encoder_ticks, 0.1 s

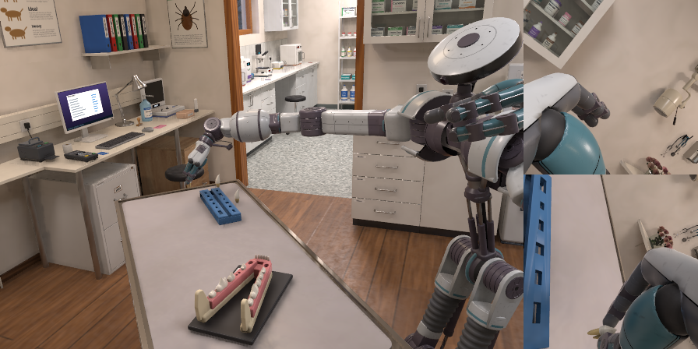R joints 92 59 -82 37 135 -62 -107, 828 -720 97, 46 -11 -88, 46 88 13, 0, tips 22 43 153, 25 70 154, 9 56 79. L joints 47 57 32 123 45 -85 90, 549 583 599, 91 -35 -22, -39 -91 -18, 119, tips 21 14 152, 30 -130 154, 6 -130 154. Torso joints 545. Base. Camera 939 1097 740, -22 -92 -33, -97 25 -5
3097,2723,1117,2471,3588,1347,827,0,22,43,153,25,70,154,9,56,79,2580,2698,2410,3445,2557,1077,3068,119,21,14,152,30,-130,154,6,-130,154,545,0,0,2048

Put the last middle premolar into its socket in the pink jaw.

3132,2754,1087,2568,3581,1356,864,0,23,52,150,26,61,151,9,56,79,2582,2699,2410,3444,2558,1076,3068,119,21,13,152,30,-130,154,6,-130,154,545,0,0,2048
